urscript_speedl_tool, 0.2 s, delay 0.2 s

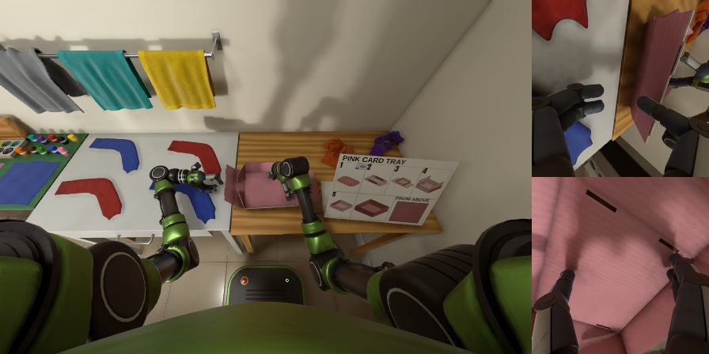R 66 742 420, 2 100 -3, 62 -3 -78, 126, tips 0 -75 145, 12 74 147, -12 74 146. L -215 718 407, 74 67 4, 67 -74 4, 40, tips 0 29 129, 12 -28 131, -12 -28 131. Base. Head 0 57. Camera 769, 0 84 54, 100 0 0

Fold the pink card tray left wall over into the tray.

speedl(in_tool([-0.002, 0.000, 0.035, -0.01, -0.02, 0.00]), a=5) # right
rq_move(0) # right
set_thumb([0.000, 0.000, 0.000]) # right
set_index([0.000, 0.000, 0.000]) # right
set_middle([0.000, 0.000, 0.000]) # right
speedl(in_tool([0.000, 0.000, 0.000, 0.00, 0.00, 0.00]), a=5) # left
rq_move(173) # left
set_thumb([0.000, 0.000, 0.000]) # left
set_index([0.000, 0.000, 0.000]) # left
set_middle([0.000, 0.000, 0.000]) # left
set_base([0.000, 0.000, 0.00])
set_head([0.00, 0.00])
